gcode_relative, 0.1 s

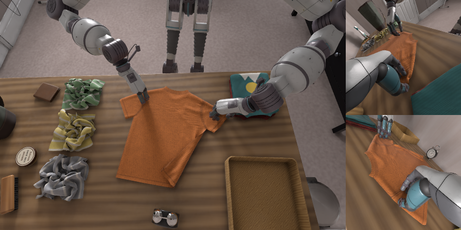R 518 -138 801, 0 0 -100, 76 65 0, 26, tips 22 35 153, 30 83 154, 6 81 154. L 567 273 804, -1 1 -100, -10 99 1, 28, tips 21 -34 153, 30 -82 154, 6 -83 155. Base. Camera 964 157 1641, -39 -13 -91, -19 98 -6

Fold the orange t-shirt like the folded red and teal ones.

T1 G91 G1 X0.0 Y0.0 Z0.0 A0.0 B0.0 C0.0 S26.7
T2 G91 G1 X-0.1 Y0.1 Z-1.3 A0.0 B0.0 C0.0 S28.5
